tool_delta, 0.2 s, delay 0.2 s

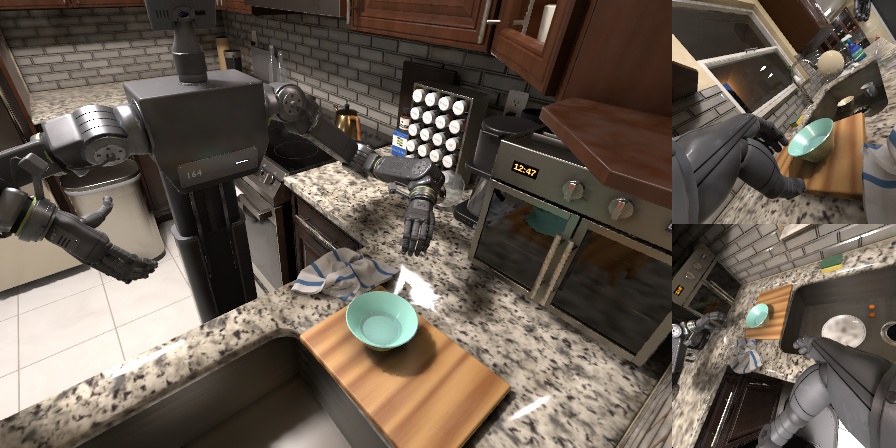R -336 354 489, 40 40 82, 61 55 -57, 81, tips 12 -31 89, 18 110 90, 3 111 91, -11 111 88, -26 106 69. L 162 497 628, -20 85 -49, 18 52 83, 46, tips 13 -10 105, 18 -69 105, 3 -68 105, -10 -69 102, -23 -71 92. Camera 628, 0 57 82, 100 -1 0

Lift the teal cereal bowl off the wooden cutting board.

R511492523521527505500t500500500m500500500r500500500l500500500 L500463547515509526501t500500500i500500499m500500500r500500500l500499500
